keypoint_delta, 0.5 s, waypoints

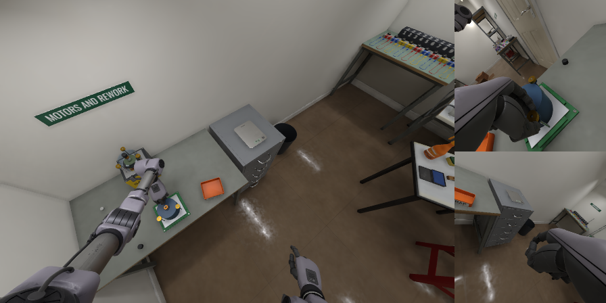R 260 772 -77, 0 100 0, 31 0 95, 0, tips 32 78 94, 26 110 121, 5 41 64, -11 37 59, -27 36 54. L -374 913 224, 0 100 0, -43 0 90, 20, tips 15 -29 124, 22 -64 125, 5 -63 125, -11 -40 66, -27 -37 60. Base. Camera 1019, 0 87 50, 100 0 0

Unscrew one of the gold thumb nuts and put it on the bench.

R499500499501500502500500503t500500500i500500500m500499500r500500500l500500500 L499499499496501467505501534t502482495i499508498m500509497r500500494l500500496 B500500500
